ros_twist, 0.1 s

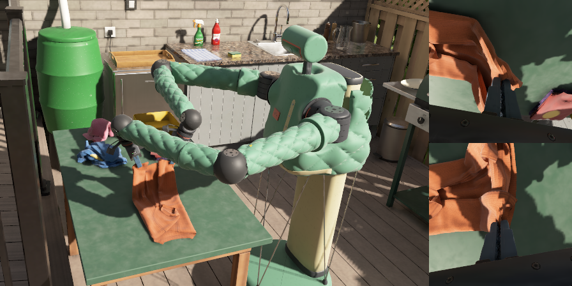R 649 -67 941, 34 -12 -93, 1 -99 13, 4. L 793 -74 944, -34 -12 -93, 0 -99 13, 3. Base. Camera 1232 1521 1856, -40 -81 -44, -91 41 7

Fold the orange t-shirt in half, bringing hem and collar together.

right_twist: {linear: {x: 0.014, y: 0.135, z: 0.056}, angular: {x: -0.06, y: -0.02, z: 0.00}}
right_gripper: {position: 0.001}
left_twist: {linear: {x: 0.006, y: 0.129, z: 0.053}, angular: {x: -0.11, y: -0.01, z: 0.01}}
left_gripper: {position: 0.002}
cmd_vel: {linear: {x: 0.000, y: 0.000}, angular: {z: 0.00}}
